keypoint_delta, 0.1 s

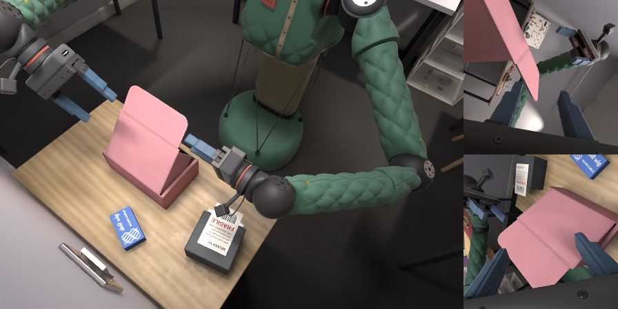R -254 500 402, 66 72 -24, -75 66 -8, 88. L -42 544 340, -82 2 57, -16 -97 -20, 48. Base. Camera 788, 7 86 51, 100 -8 0

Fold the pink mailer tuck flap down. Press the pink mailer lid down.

R514548455510480519524494511 L499501501501497500500497501 B500500500
